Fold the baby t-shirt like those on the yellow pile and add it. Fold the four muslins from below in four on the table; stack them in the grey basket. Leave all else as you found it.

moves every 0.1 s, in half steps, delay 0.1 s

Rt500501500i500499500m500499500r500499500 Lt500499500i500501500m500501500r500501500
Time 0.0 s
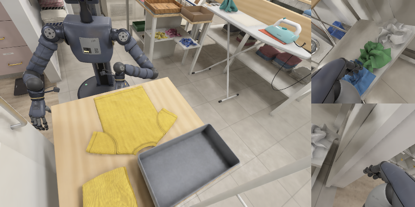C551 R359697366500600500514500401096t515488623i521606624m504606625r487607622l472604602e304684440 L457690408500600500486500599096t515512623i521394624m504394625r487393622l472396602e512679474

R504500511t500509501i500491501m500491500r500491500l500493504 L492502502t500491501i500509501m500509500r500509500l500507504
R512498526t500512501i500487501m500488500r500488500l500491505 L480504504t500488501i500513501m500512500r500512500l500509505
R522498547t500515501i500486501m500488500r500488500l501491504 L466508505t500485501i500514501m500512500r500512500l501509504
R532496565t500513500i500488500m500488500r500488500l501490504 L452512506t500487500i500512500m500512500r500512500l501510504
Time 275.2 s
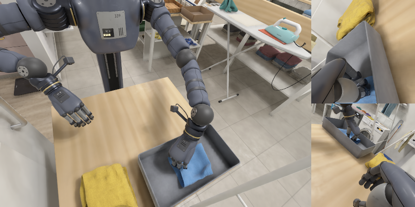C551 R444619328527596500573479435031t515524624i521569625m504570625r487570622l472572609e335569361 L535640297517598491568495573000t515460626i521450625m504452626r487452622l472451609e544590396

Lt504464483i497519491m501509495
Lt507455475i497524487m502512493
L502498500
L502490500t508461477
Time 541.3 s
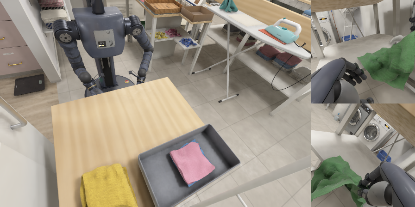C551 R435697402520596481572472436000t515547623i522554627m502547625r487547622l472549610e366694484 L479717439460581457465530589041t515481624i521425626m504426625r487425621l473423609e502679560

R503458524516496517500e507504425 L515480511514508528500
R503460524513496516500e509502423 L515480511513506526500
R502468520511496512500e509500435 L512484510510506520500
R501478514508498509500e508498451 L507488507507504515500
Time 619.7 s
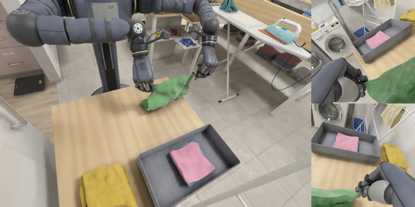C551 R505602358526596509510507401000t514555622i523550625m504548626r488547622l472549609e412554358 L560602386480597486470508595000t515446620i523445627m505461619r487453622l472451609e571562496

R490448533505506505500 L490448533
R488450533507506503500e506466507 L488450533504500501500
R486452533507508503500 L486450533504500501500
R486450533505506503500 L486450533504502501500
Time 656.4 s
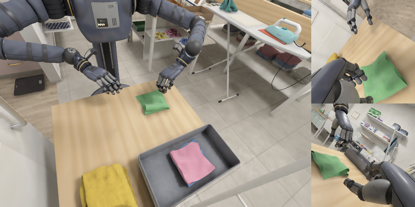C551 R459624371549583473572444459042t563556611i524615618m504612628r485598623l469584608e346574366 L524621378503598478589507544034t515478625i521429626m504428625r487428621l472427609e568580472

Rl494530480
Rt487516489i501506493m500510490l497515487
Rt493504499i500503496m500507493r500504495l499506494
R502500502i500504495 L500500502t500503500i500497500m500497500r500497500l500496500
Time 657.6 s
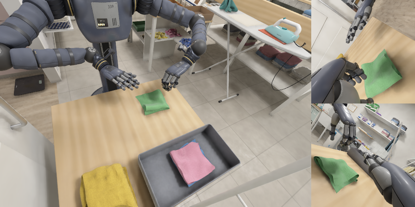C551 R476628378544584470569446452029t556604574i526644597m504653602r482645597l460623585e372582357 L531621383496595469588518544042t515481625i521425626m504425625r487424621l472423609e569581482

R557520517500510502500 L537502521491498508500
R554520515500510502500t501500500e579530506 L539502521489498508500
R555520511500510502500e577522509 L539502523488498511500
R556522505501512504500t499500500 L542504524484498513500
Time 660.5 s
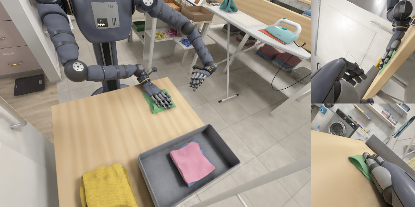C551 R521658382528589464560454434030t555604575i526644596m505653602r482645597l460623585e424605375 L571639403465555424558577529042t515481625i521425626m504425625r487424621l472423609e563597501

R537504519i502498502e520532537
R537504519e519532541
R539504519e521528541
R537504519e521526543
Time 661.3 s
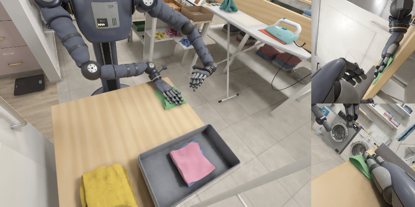C551 R537658390528589464560454434030t556604574i527644597m505653602r482645597l460623585e433615391 L571639403465555424558577529042t515481625i521425626m504425625r487424621l472423609e563597500

R523504512t499500500
hold
hold
Rt501500500
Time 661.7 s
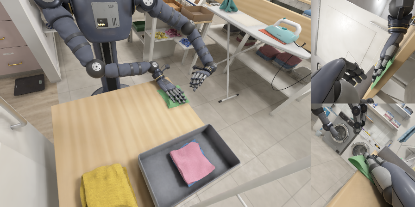C551 R541658392528589464560454435029t554604574i527643597m505653602r482645597l460623585e437616396 L571639403465554424558577529042t515481625i521425626m504425625r487424621l472423609e563597501

Ri500498502
Rt501500500
Rt501500500
Rt502499500
hold
R500502498500496500500t500499500
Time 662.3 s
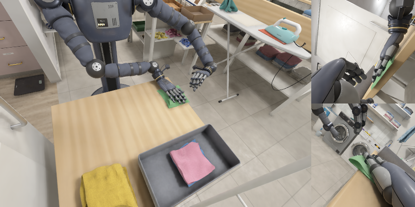C551 R541658392528589464560454435029t556604574i527643597m505653602r482645597l460623585e437616396 L571639403465554424558577529042t515481625i521425626m504425625r487424621l472423609e563597501

R502502498500494500500i499498501
R504504499500492502500t499500500
R506504501500492502500
R509504502500492502500i500500501
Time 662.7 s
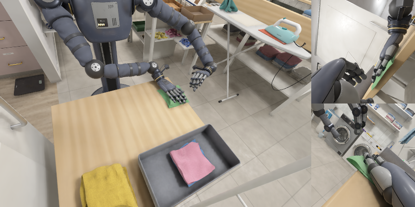C551 R541658392530589465562454436029t555603574i527642597m505653602r482645597l460623585e436616395 L571639403465554424558577529042t515481625i521425626m504425625r487424621l472423609e563597500

R511504502498494502500t500500501i500499502
R508502500t501500501i501500501
R504502501500498500500
R502504500
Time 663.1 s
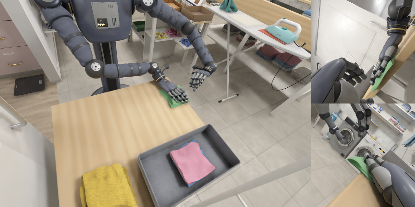C551 R543658392531589466566454440029t556604575i526642598m505653602r482645597l460623585e437615394 L571639403465554424558577529042t515481625i521425626m504425625r487424621l472423609e563597500

Rt501500500i500500499
hold
Rt499500500i500501499
R500502498t497501500
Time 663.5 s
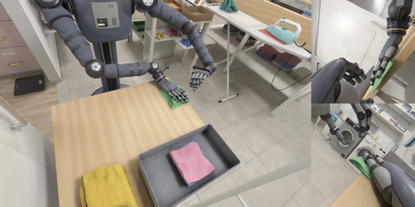C551 R543658393531589467566454440030t557603574i527643597m505653602r482645597l460623585e437615395 L571639403465554424558577529042t515481625i521425626m504425625r487424621l472423609e563597501

hold
Rt499501500
hold
hold
hold
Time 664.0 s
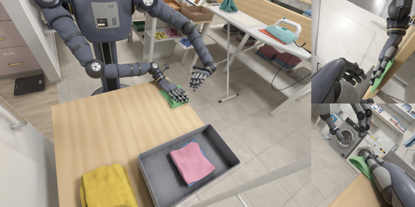C551 R543658393531589467566454440030t556604574i527644597m505653602r482645597l460623585e437615394 L571639403465554424558577529042t515481625i521425626m504425625r487424621l472423609e563597501

R496482499t500500501 L500502498
R494460499500500502500 L499504496
R487442499502500502500 L499508496
R475440499503500504500e487482468 L497508496
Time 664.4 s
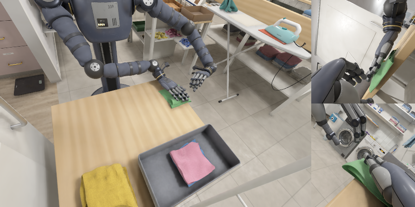C551 R542653393531589467566455440030t556604575i527644597m505653602r482645597l460623585e436614393 L571640402465554424557577529042t515481625i521425626m504425625r487424621l472423609e563597500

R458448494505500503500e473486461 L493508497
R442458487506500501500e457496458 L491508498
R425466481506500501500t500501499e439502453 L489508496
R412470477504500501500e429502451 L489506496
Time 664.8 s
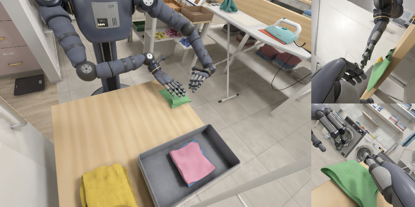C551 R532642391530591470566458438030t556603575i527644597m505653602r482645597l460623585e430612385 L570642402465554424557577529042t515481625i521425626m504425625r487424621l472423609e562598499

R405474475504500501500e421500453 L487506497
R405476473506500501500t501500500e416498458 L487504495
R406478472507500503500e417494462 L487504495
R411478473507500503500t499500500e417490466 L487504495
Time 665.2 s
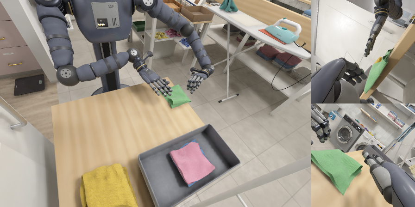C551 R512637385529592474567461437030t557604574i527644597m505653602r482645597l460623585e413612375 L567643401465554424557577529042t515481625i521425626m504425625r487424621l472423609e562599500

R417476472507500503500t497501501e418486470 L487502495
R419478472509498502500e417482474 L487500495
R421478471509498502500t495502500e412478477 L486500493
R421480471508498500500t497501500e409472482 L484500493
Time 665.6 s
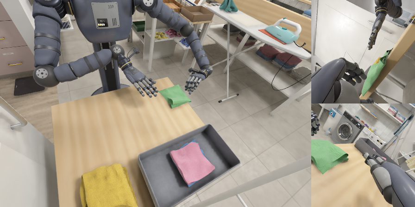C551 R494632380528594479568465435029t555604575i527644597m505653602r482645597l460623585e395610368 L564643400465555424557577529042t515481625i521425626m504425625r487424621l472423609e562599500

R420480469506498501500t501500500e405468485 L484502493
R418482470507498503500 L484502493
R420482469509498502500 L482500491
R420482468508498500500 L482500491
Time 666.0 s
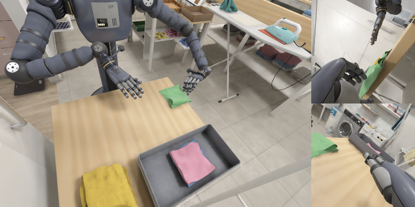C551 R479628374528595484569469435029t555604574i527644597m505653602r482645597l460623585e375603365 L561644398465555424557577529042t515481625i521425626m504425625r487424621l472423609e562600500

R420482468508498500500t501500500 L484500491
R420484468509496502500e398442519 L482498491
R420484468506496501500t499500500e399434527 L482500491
R420484468506498501500t501500500 L482500493
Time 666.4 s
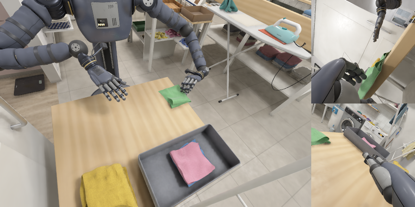C551 R460624367527596491571474435030t556604574i527644597m505653602r482645597l460623585e353593368 L557644396465555424558577529042t515481625i521425626m504425625r487424621l472423609e561600500

R420484468506498501500t499500500 L482500493
R421484465508498500500 L484498491
R421486465508498500500t499500500 L482500491
R423488465506496501500 L482500491e502496498
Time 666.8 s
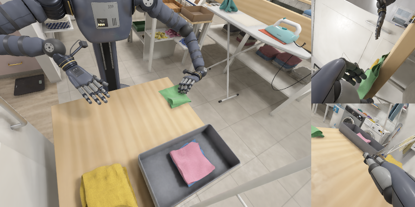C551 R443621359527596496572477434030t555604574i527644597m505653602r482645597l460623585e333580377 L553644394465554424558577529042t515481625i521425626m504425625r487424621l472423609e561600500

R439490472504498501500 L484500493
R457494480 L491500496
R480498490502500500500 L495502497
L500500498
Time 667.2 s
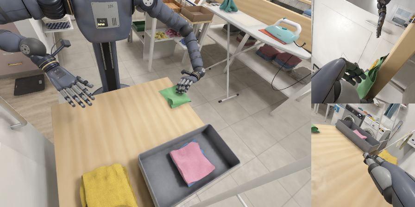C551 R431619354527596499573479435030t555604574i527644597m504653602r482645597l460623585e322570387 L550644393465555424557577529042t515481625i521425626m504425625r487424621l472423609e561600500

R500500500
hold
Lt500493500i500505500m500504500r500504500l500505500
L502498502m500505500r500505500
L505498503t500493500i500506500m500505500r500505500l500506500
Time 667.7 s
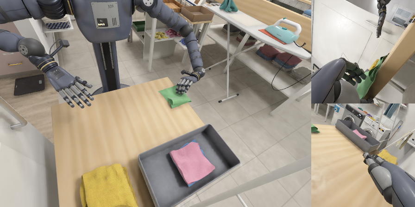C551 R431619354527596500573479435030t555604574i527644597m505653602r482645597l460623585e321569388 L550644393465555424557577529040t515480625i521426626m504425625r487425621l472424609e561600500

L505496503t501500500i500506500m500505500r500505500l500505500
L504494501i500506500m500505500r500504500l500505500
L502492502i500506500m500505500r500504500l500505500
L502492502i500506500m500505500r500504500l500505500
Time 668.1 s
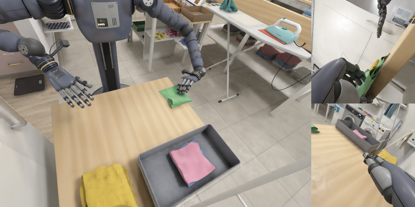C551 R431619354527596500573479435030t555604574i527644597m505653602r482645597l460623585e321570388 L551643393465554424558577529028t515476625i521434626m504432625r487432621l472431609e561600500

L505494503i500506500m500505500r500504500l501505500
L505496503i500506500m500505500r500504500l501505500
L504496501i500506500m500506500r500505500l500505500
L502496502i500506500m500506500r500505500l500505500
